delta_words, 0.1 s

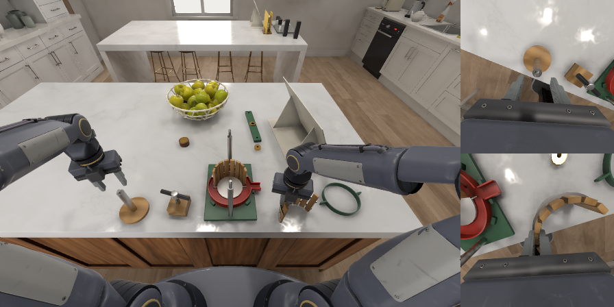R 187 571 306, 0 100 0, 97 0 -25, 8. L -372 494 326, 0 100 0, 94 0 33, 52. Base. Head 0 47. Camera 682, 0 73 68, 100 0 0

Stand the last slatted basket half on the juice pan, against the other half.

R up 22 tipaway 0 close 8 L right 0 B500500500 E500500
